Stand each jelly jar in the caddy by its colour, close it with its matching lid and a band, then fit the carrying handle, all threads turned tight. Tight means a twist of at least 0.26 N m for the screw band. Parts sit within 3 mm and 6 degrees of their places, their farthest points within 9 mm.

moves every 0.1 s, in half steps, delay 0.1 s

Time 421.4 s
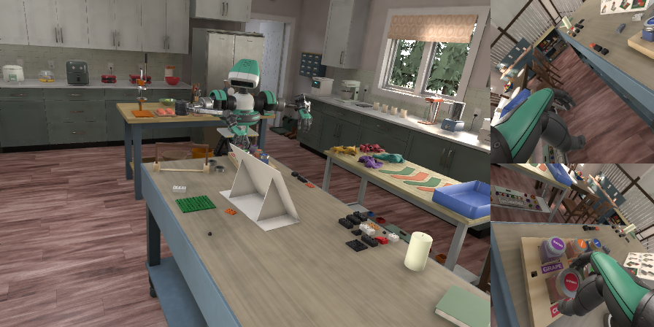C520 R505670790499600500592501460068t515505624i524588626m506588625r490540566l479539559e404624829 L610646838500600500459500591060t515491624i524416625m506415625r490460566l478461559e628626937

R502500500502392498500
R502500500500390498500e557508455
R502498500500396498500t500503500i500497500m500497500
R500498498500414500500t500508500i499497500m500496500
R500498500500438500500t500501500i499500500m500499500
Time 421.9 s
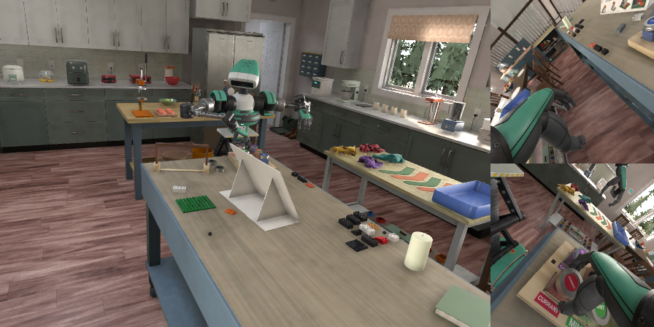C520 R505670790501600499587500549067t515505624i524588626m506588625r490540566l478539559e415626820 L610646838500600500459500591060t515491624i524416625m506415625r490460566l478461559e628626936

R500500500500468500500t500506500i500497500m500497500
Rt500499500i500499500m500499500
Rt500499500m500499500
Ri500501500m500501500
hold
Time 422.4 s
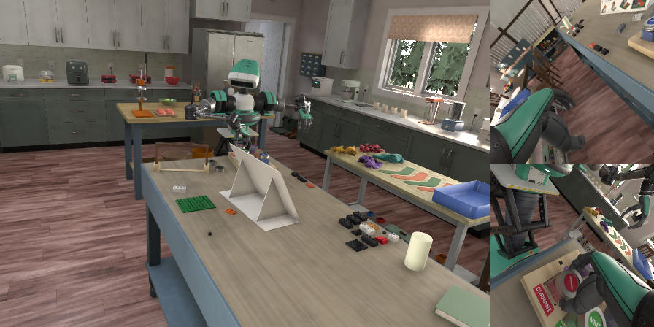C520 R505670790501600500570500572061t515509625i523585626m506585625r490540566l478539559e422628816 L610646838500600500459500591060t515491624i524416625m506415625r490460566l478461559e628626936

Rt500501500i500499500m500499500
R500498502t500505500i500496500m500495500
hold
R500498502500502500500t500505500i500495500m500495500
R500500500500508500500t500499500i500495500m500501500
R500500500500522500500t500503500i500499500m500498500
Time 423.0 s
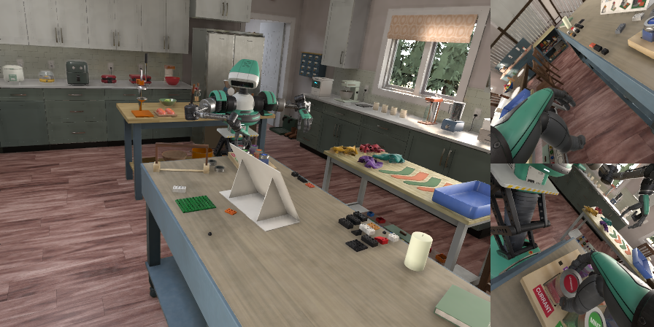C520 R505670790501600500571500571054t515512625i524581626m506582626r490540566l478539559e421627816 L610646838500600500459500591060t515491624i524416625m506415625r490460566l478461559e628626936

R500500500500540500500t502525496i499490499m500488497r500500498l500501499
R500500500500568500500t504544487i498480496m499478494r500500497l501500497e450488529
R498500500500594500500t505551480i498474494m499475491l501501497
R498500502498606500500t505547482i497475494m499477492r500500497
R500500502498606500500t504544485i497476495m500476493r500500497l501501498
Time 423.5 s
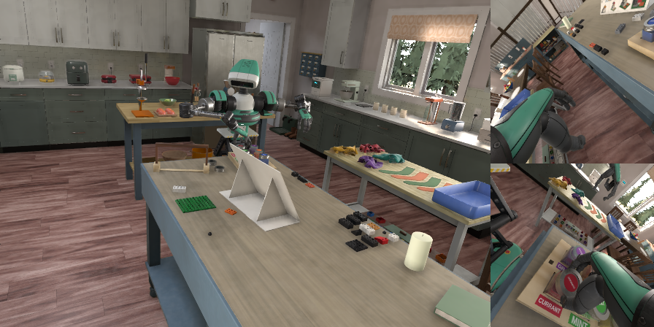C520 R505670790500600500597500523049t515516624i525580625m506580625r490540563l479539557e412626822 L610646838500600500459500591060t515491624i524416625m506415625r490460566l478461559e628626936

R502500502500602500500t503536489i497480496m500480495l500500498
R502500500500600498500t502528494i498485498m501485497r500500497l500500498
R502502500500600500500t502520496i499489499m501489498l500500498
R502502500500602500500t501513498i499493499m501493499r500501497l500501498
R502502500500606500500t501509499i499495499m501494499l500501498e533494470
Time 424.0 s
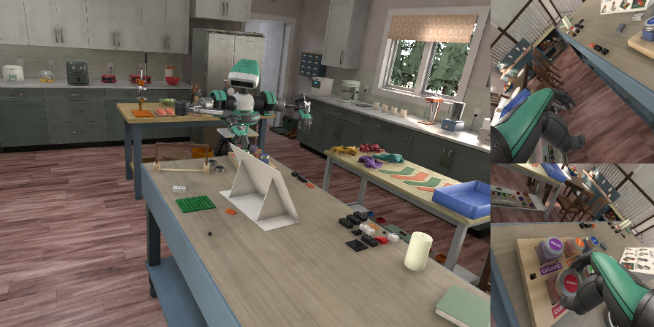C520 R505671790500600500573500432051t515514624i524580625m506580625r490540559l479540553e404624828 L610646838500600500459500591060t515491624i524416625m506415625r490460566l478461559e628626936

R502502500500610500500t501508500i499496500m500496500
R502500500500614502500t502513499i499494500m500494499r499501499l500501499
R500502500500616502500t503522497i498490499m500490498
R500502500500610502500t505533492i498484497m500484496e604502445
R500500502501590504500t505536491i498482497m500482496r500501499
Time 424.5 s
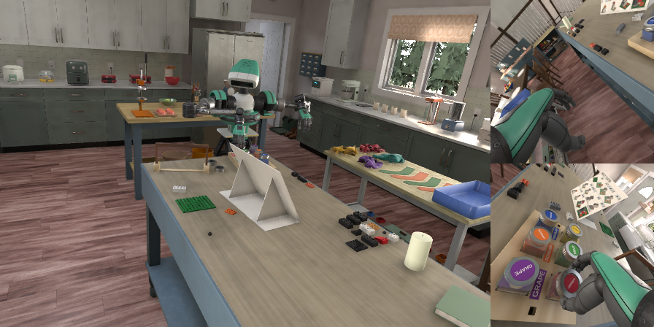C520 R505671790501600500494500400051t514513624i524580625m506580625r490542557l478542552e418624818 L610646838500600500459500591060t515491624i524416625m506415625r490460566l478461559e628626936

R502500502501564504500t505535491e564492472
R500500500501536504500t505532492i498484497m500484496r500501499
Rt505528494i498486498m500485497l500500499
Rt504524495i498488498m500488497
Rt503519497i498490499m500490498
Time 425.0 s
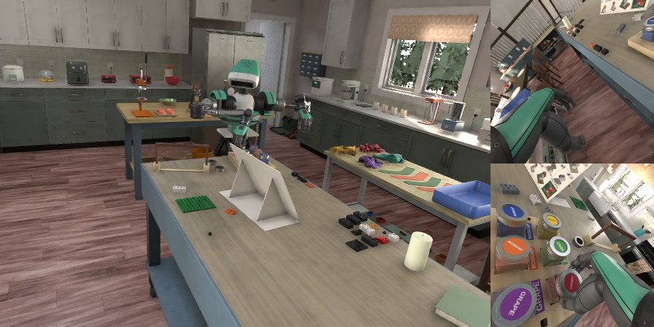C520 R505671790500600500456500410051t515514624i524580625m506580626r490543556l478542551e431623812 L610646838500600500459500591060t515491624i524416625m506415625r490460566l478461559e628626936

Rt502512499i499494500m500494499
R502500502500498500500t500504500i500498500m500498500
R502500502500496500500t499500500i501500500m500501500e496488501
R500500500500492500500t500499500i500501500m500501500e496482503
R500500500500486500500t500499500i500501500m500502500e487484504
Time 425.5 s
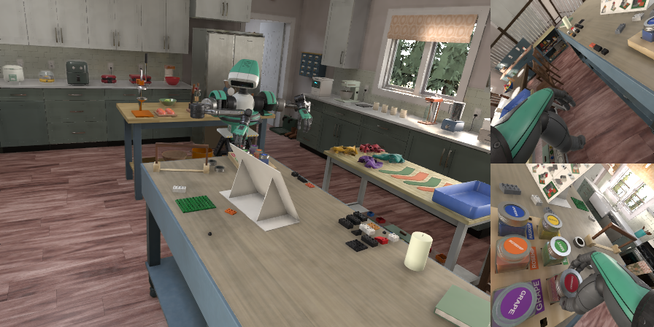C520 R505671790499600500459500409054t515512625i525582626m505582626r490543556l478542551e431622812 L610646838500600500459500591060t515491624i524416625m506415625r490460566l478461559e628626936

R500500502500472500500t500498500i500502500m500502500
R500500500500452500500t500493500i500506500m501506500r500499502l500500501
R498498500502424500500t500492500i500508500m501509500r500499504l501497503
R498500500502402500500t500495500i499505500m501505500l501498505
R496500501500392498500i499501500m500501500r500499506l501499503
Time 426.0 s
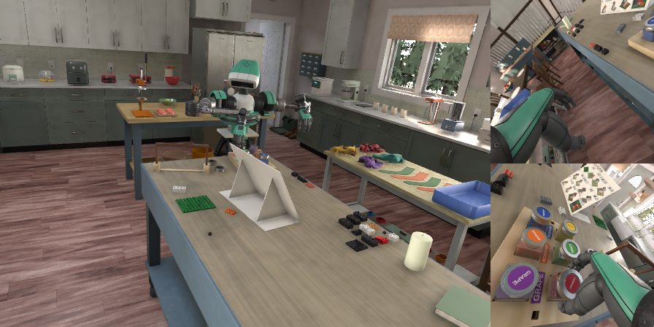C520 R506671790499600501500501400069t515505625i524589626m506590626r490542559l478540553e422621815 L610646838500600500459500591060t515491624i524416625m506415625r490460566l478461559e628627936

R498500500500392498500l500500502
R498498500500394498500r500499505l500500503
R500498500500396498500t500501500r500499503
R500500498502398498500r500500502l500500503e479496520
R499500496502400498500r500500501l501500502
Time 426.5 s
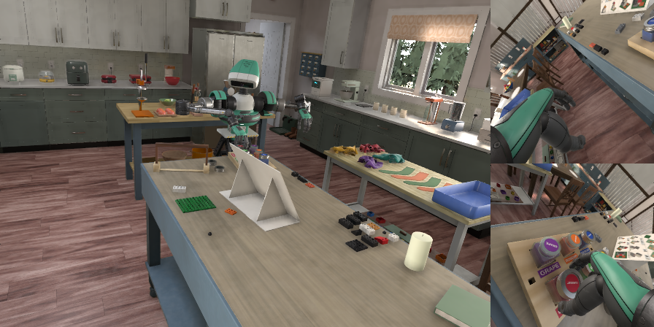C520 R505671791499600500586501448068t515505625i523588626m506589626r490540566l478539558e404623828 L610646838500600500459500591060t515491624i524416625m506415625r490460566l478461559e628626936

R499498496502398498500
R500500498502398498500
R500498500502394498500
R502498500500392498500m500499500
R502498500500406498500i500501500m500499499
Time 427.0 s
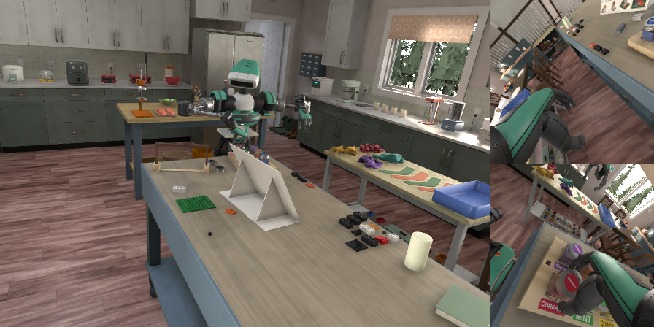C520 R505671790500600500596500527068t515505625i523588626m506589626r490540566l479539559e409624824 L610646838500600500459500591060t515491624i524416625m506415625r490460566l478461559e628626936

R502500500500428500500t501516500i500493500m500492499r500500498l500500499e555500466
R500500500500456500500t500502500i500498500m500497500r500499500l500500501
R498498500500480500500t500504500m500497500r500499500
R498500502t500496499i500501499m500502500r500500501l500500501
Rm500501500
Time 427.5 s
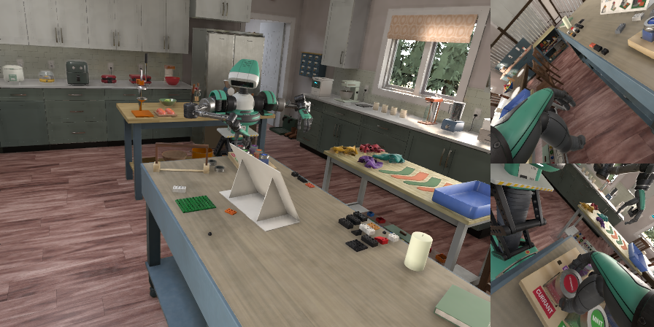C520 R505671790501600500575499567059t515511625i523586626m506584625r490539566l479539560e419625817 L610646838500600500459500591060t515491624i524416625m506415625r490460566l478461559e628626936

Rt500499500m500499500
Rt500505500i500495500m500495500
R498498500i500494500
R498498500500504500500t500505500m500495500
R498498500500508500500t500503500i500499501m500499500
R500498500500522500500t502524496i499489499m500489497r500501498l501500498
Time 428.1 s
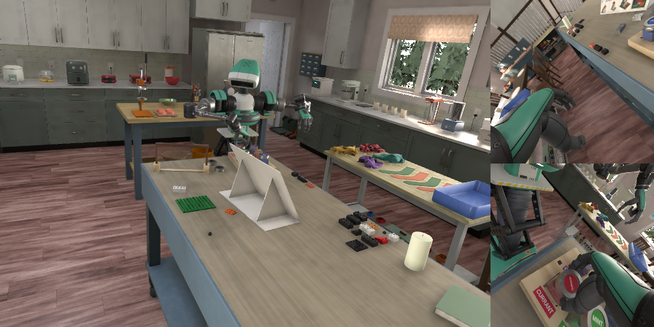C520 R505671790501600500575499566054t515512624i524581625m506581625r490540566l478539560e419625817 L610646838500600500459500591060t515491624i524416625m506415625r490460566l478461559e628626936

R500498500500540500500t504543488i498479497m499479494r500500497
R498500500500566500500t506551481i498473494m499474491r500500497l501500497
R498500502498588500500r500500497
R500500502498602500500t506552479i498470493m500472491r500500497l501500497
R500500502500604500500r500500497
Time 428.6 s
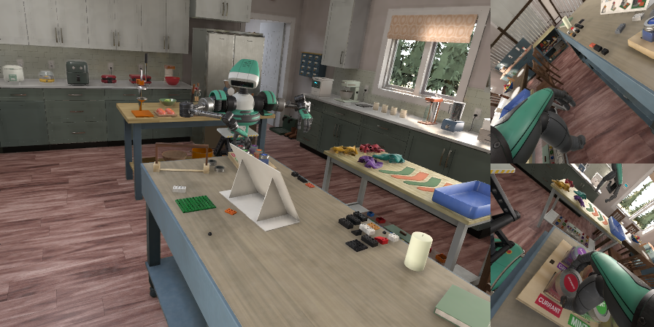C520 R505671790500600499596500527050t515515624i524580625m506580625r490540563l479539557e410624823 L610646838500600500459500591060t515491624i524416625m506415625r490460566l478461559e628626936

R500500502500602500500r500500497l500500498
R500502502500600500500r500500497l500500498e484490515
R500500502500590500500t508550480i496473493m498473491l500500498
R500500502500570500500t508548482i496475494m498475492r500501498l500501498
R500500500498554500500t509547482
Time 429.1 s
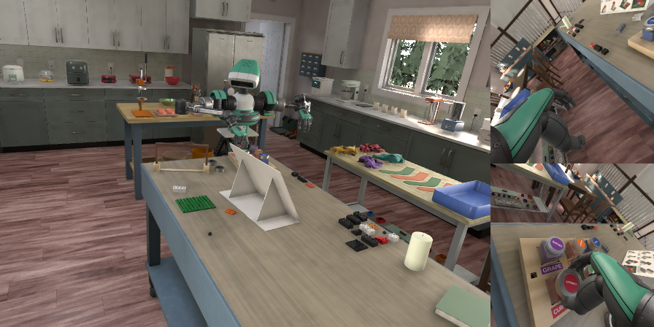C520 R505671790500600500583500444049t513515624i525579625m507579625r490540559l479540553e403622829 L610646838500600500459500591060t515491624i524416625m506415625r490460566l478461559e628626936

R500500500498548502500t508549481i497473493l500501499
R500500500500546502500m500474491r499501499l500501499
R502500502500546500500t506550480i497472493
R502500502500546500500e530492476
R500500502500546502500r500501499l500501499
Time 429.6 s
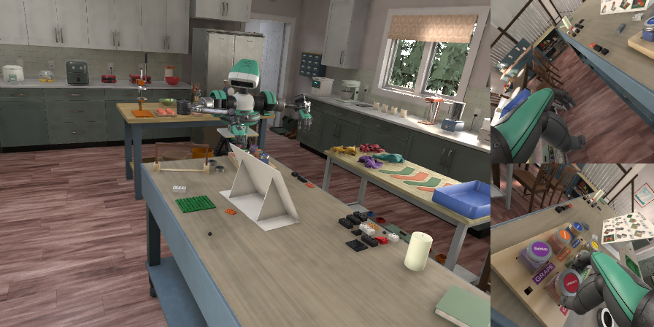C520 R505671790500600500547500412050t515514625i523580625m505579625r490541557l478541552e409622824 L610646838500600500459500591060t515491624i524416625m506415625r490460566l478461559e628626936

R500500500500546502500t507551479
R500500502500548502500
R500500502498548502500
R500500500498546502500
R500500500500548500500t510550480r500501500
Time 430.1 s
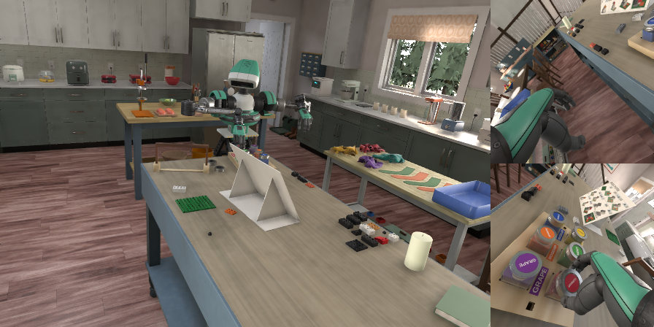C520 R505671791500600500509500400049t511515624i524579625m506580625r490542556l478542551e418621818 L610646838500600500459500591060t515491624i524416625m506415625r490460566l478461559e628626936

R498500500500548500500
R498500500500498500500t515546483i497476494m499475492
Rt519543486i496478495m498475493
Rt519544485
Rm499477493
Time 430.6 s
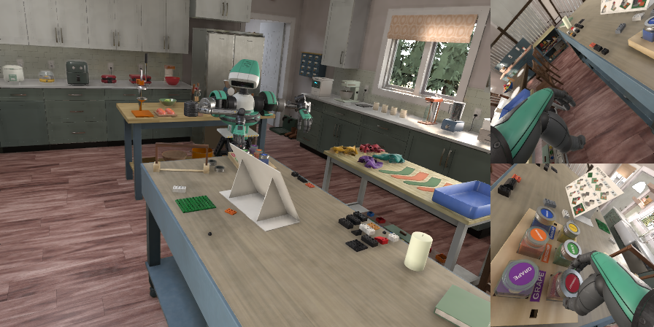C520 R505671790500600499498499400049t510514624i525579625m507580625r490543556l478542551e419622817 L610646838500600500459500591060t515491624i524416625m506415625r490460566l478461559e628626936

hold
Rt513541488i497479496m499479494
R500500502500498500500t507519497i498491499m499490498
R500500502500494500500t500499500i500501500m499500500
R500500502500494500500t500499500m500501500
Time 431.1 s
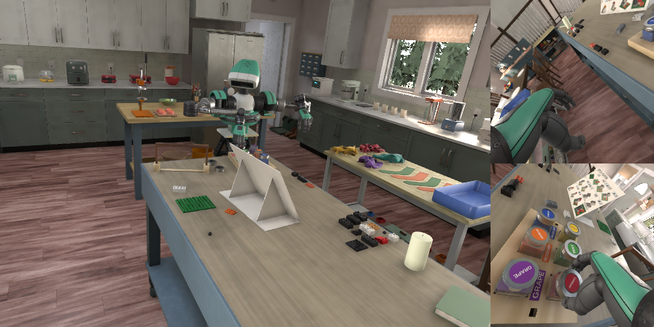C520 R505671790500600500500500400050t511514624i525579625m506580626r490543556l478542551e419622817 L610646838500600500459500591060t515491624i524416625m506415625r490460566l478461559e628626936

Rt500499500i500501500m500501500
Rt500499500i500501500m500502500
Rt500497500i500503500m500503500
Rt502491500i499509500m500509500r500500503l500498503
Rt503492500i499511500m500510500r500499504l500499504
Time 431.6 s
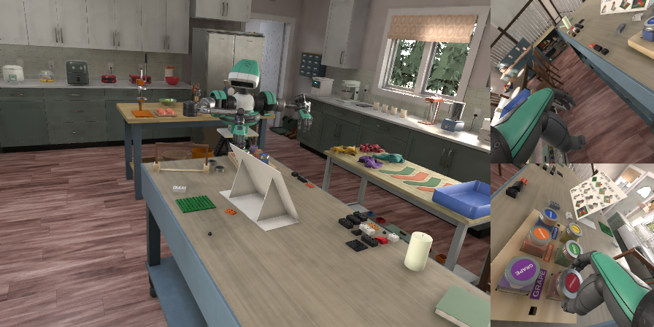C520 R505671791500600500503500400058t511510624i525583625m506584626r490543556l478542551e418622818 L610646838500600500459500591060t515491624i524416625m506415625r490460566l478461559e628626936

Rt503495500i499506500m500506500r500498507l501498506
Rt502500500i499500500m500500499l501499502
Ri500496500m500497500r500500503l501498503
R500488500t501497500i500501500m500501500r500500502l501499503
R500468500r500500502
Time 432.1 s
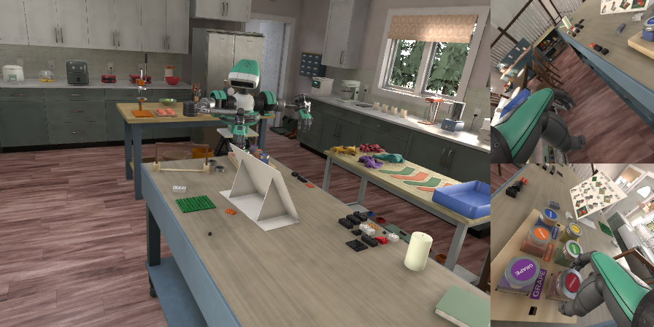C520 R505671791500600500503500400070t514504624i524589626m506590625r490541563l479539557e418622818 L610646838500600500459500591060t515491624i524416625m506415625r490460566l478461559e628626936

R491452483l500500502
R471450454r500499501
R452462427500502500500r500499501
R439478411e466492524
R436492406500504500500
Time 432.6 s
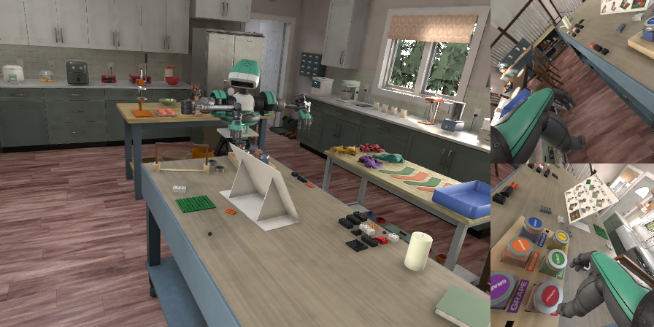C520 R499661780500600500502500400076t515501624i524592626m506592625r490540566l479539559e414620820 L610646838500600500459500591060t515491624i524416625m506415625r490460566l478461559e628626936

R436498404
R438504405
R438510405500502500500
R439526411500504500500
R444548417
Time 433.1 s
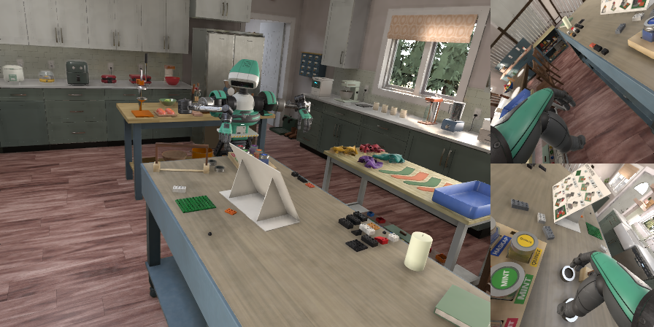C520 R482663754500600501500501400076t515501624i524592626m506592625r490540566l479539559e409621824 L610646838500600500459500591060t515491624i524416625m506415625r490460566l478461559e628626936

R450568426498502500500
R455578433498502500500e509514492
R466574447e507512495
R477560463498502500500
R489540482
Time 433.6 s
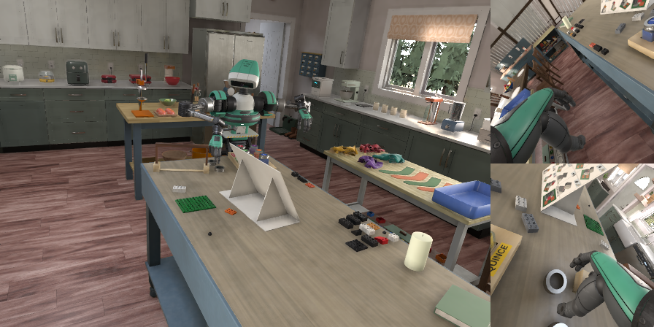C520 R472678739500600501498501400076t515501624i524592626m506592625r490540566l479539559e410624823 L610646838500600500459500591060t515491624i524416625m506415625r490460566l478461559e628627936

hold
R500504500
hold
hold
R512494500500510500500
R520488500500518500500
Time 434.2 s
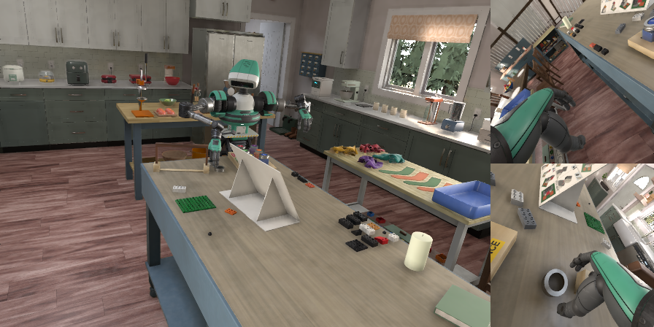C520 R471682737500600500498500400076t515501624i524592626m506592625r490540566l479539559e411625823 L610646838500600500459500591060t515491624i524416625m506415625r490460566l478461559e628626936

R529494501500522498500
R525506502500522500500
R517510503500514500500
hold
hold
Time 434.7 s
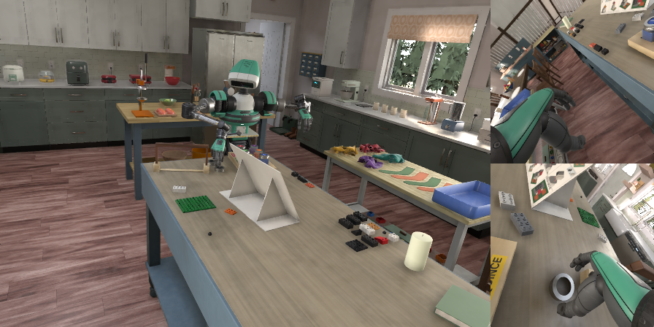C520 R476682737500600500482500402076t515501624i524592626m506592625r490540566l479539559e416626819 L610646838500600500459500591060t515491624i524416625m506415625r490460566l478461559e628626936

hold
R498518500
R498534500t500503500i500498500m500497500
R498540500t500509500i500492500m500492500
R500530500t500512500i500489500m500488500
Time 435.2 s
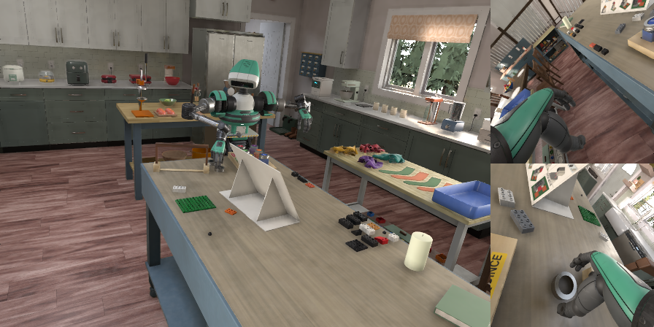C520 R476686738500600500481500402075t515501624i524592626m506592625r490540566l479539559e416627819 L610646838500600500459500591060t515491624i524416625m506415625r490460566l478461559e628626936

R500516500t500512500i500489500m500488500
Rt500504500i500499500m500498500
Rt501512499i500496500m500495499r500501498l500501498
R500500500t502524496i499491499m500490497r500500497l501500497
Rt502528494i499486498m500486496r500500497l501500497
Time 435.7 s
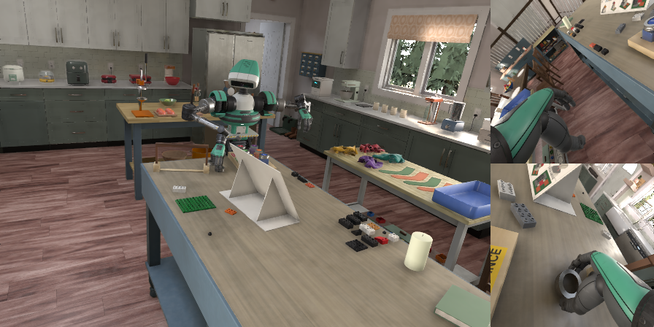C520 R476690738500600500481500402053t515514624i524582626m506581625r490540565l478539558e416628819 L610646838500600500459500591060t515491624i524416625m506415625r490460566l478461559e628626936

Rt501526495r500500497l501501497
Rt501528494i499483498m500484496r500500497l501500498
Ri498484498r500500497l500500498
R500496500r500500497l500500498
R502482502500496500500i498485498m500485497l500500498
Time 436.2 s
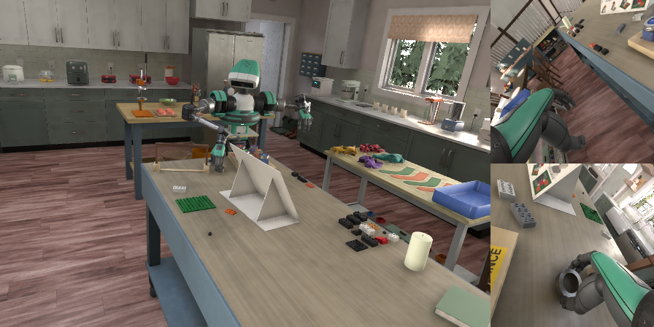C520 R476690737500600500482500402050t515514624i524580625m506580625r490540561l479539555e416628819 L610646838500600500459500591060t515491624i524416625m506415625r490460566l478461559e628626936

R505464503500490500500t502527494i498486498m500486497r500501497l500501498
R512460508500478500500t502526495i499487498
R517466513500466500500t502525495m500487497l500501499e482484511
R521470515500460500500t501524495i499488498r499501499l500501499
R521472515500460500500t501523496m500488498
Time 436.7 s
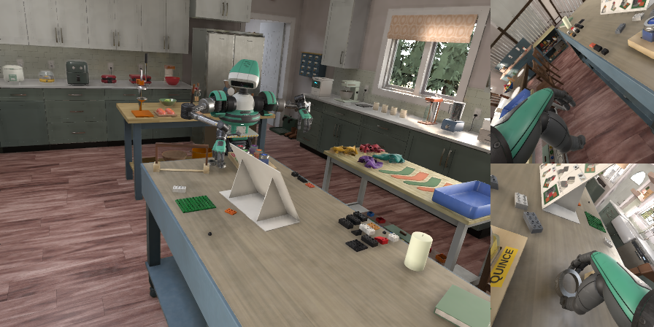C520 R479682739500600500500500400051t515514624i524580625m506580625r491541557l479541552e413625821 L610646838500600500459500591060t515491624i524416625m506415625r490460566l478461559e628626936

R521472515500460500500t501522496i498489499r499501499l500501499
R523472514500460500500r500502499
R523472514500460498500m500489497
R523472514500460498500
R521474515502460500500t502523496i499488498m500488497
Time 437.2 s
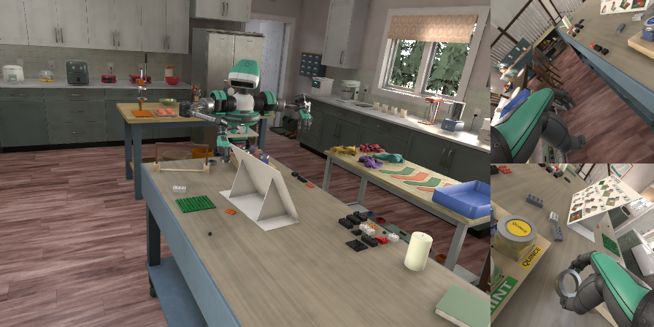C520 R484676743500600500531500405051t515514624i524581625m506580625r490543556l478542551e411624822 L610646838500600500459500591060t515491624i524416625m506415625r490460566l478461559e628626936

R523474514502460500500t502525495i499487498m500487497
R523472514500458500500
R523472516500458500500
R523472516500460500500
R523474514500460500500e511490492
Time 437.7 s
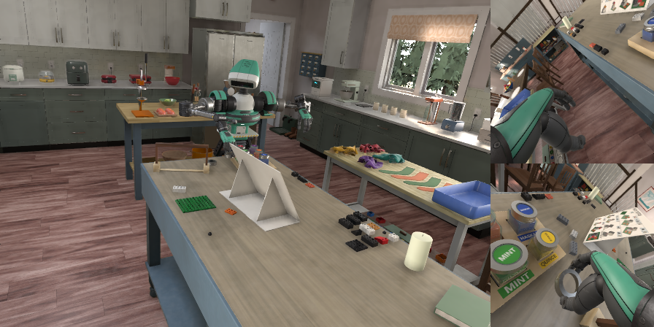C520 R490668747500600500566500425051t515514624i524580625m506580625r490543556l478542551e412623822 L610646838500600500459500591060t515491624i524416625m506415625r490460566l478461559e628626936

R523474514500460498500
R523474514502460498500
R523476516502460500500t502524495
R525476516500458500500
R525478516500460500500
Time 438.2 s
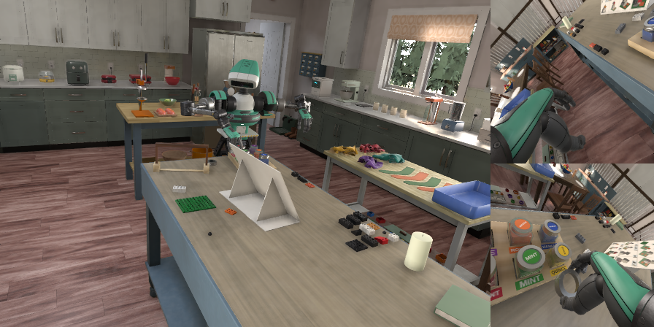C520 R496662751500600501588500452051t515514624i524580625m506580625r490543556l478542551e416622819 L610646838500600500459500591060t515491624i524416625m506415625r490460566l478461559e628626936

R526478518500460500500
R528484519500460500500
R530488519500460500500
R530494521500460500500
R530498521500460500500t501523496i498488499m500488498
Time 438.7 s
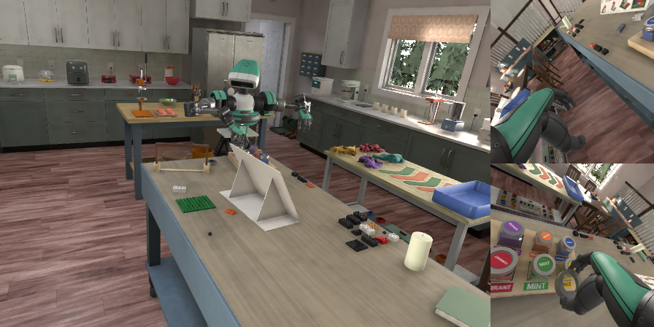C520 R503658755500600500599500483051t515514624i524580625m506580625r490543556l478542551e421622816 L610646838500600500459500591060t515491624i524416625m506415625r490460566l478461559e628626936

R532500521502460500500e540498483
R532498521502460500500e540496485
R532498521500460500500e545496482
R530502521500460500500
R532500521500460500500
